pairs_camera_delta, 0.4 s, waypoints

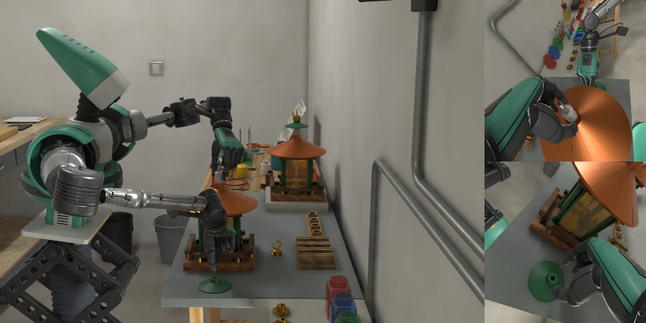R -73 270 1594, 1 97 23, 12 -23 97, 27, tips 15 18 124, 15 76 125, 7 44 74, -10 40 66, -21 39 60. L -66 35 1740, -20 98 8, -54 -18 82, 24, tips 15 -19 125, 15 -74 126, 7 -43 72, -10 -41 62, -21 -39 56. Base. Camera 700, -1 -97 -23

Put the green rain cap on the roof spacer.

R: position x=+0 y=+0 z=+0 grip=+1 thumb thumb_x=+0 thumb_y=+0 thumb_z=+0 index index_x=+0 index_y=+0 index_z=+0 middle middle_x=+0 middle_y=+0 middle_z=+0 ring ring_x=+0 ring_y=+0 ring_z=+0 little little_x=+0 little_y=+0 little_z=+0 | L: position x=+10 y=-24 z=+3 rotation rx=+0.0 ry=+0.1 rz=-0.4 grip=+1 thumb thumb_x=+0 thumb_y=+0 thumb_z=+0 index index_x=+0 index_y=+0 index_z=+0 middle middle_x=+0 middle_y=+0 middle_z=+2 ring ring_x=+0 ring_y=+0 ring_z=+4 little little_x=+0 little_y=-1 little_z=+2 | base forward=+0 left=+0 turn_left=+0.0
